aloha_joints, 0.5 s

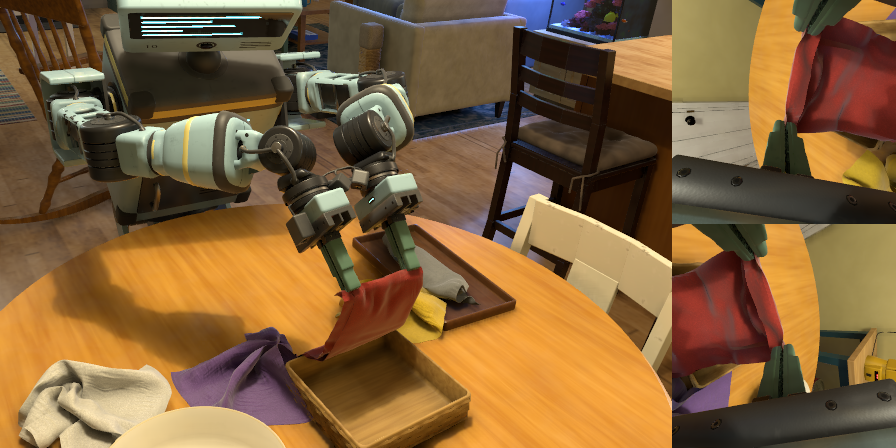R joints 133 5 -87 49 64 -61 -45, 802 -39 217, 73 10 -68, 68 4 73, 2. L joints 138 9 -97 56 68 -62 -33, 793 71 215, 73 -2 -68, -68 -5 -73, 2. Torso joints 293. Base. Camera 1450 -469 717, -75 47 -47, 51 86 5
[2.405, 0.158, -1.698, 0.972, 1.187, -1.074, -0.581, 0.02, 2.321, 0.086, -1.515, 0.848, 1.124, -1.068, -0.788, 0.02, 0.293, 0.000, 0.000, 0.000]

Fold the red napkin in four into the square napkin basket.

[2.294, 0.081, -1.763, 0.793, 0.917, -0.814, -0.462, 0.02, 2.216, -0.013, -1.561, 0.627, 0.906, -0.739, -0.724, 0.03, 0.293, 0.000, 0.000, 0.000]
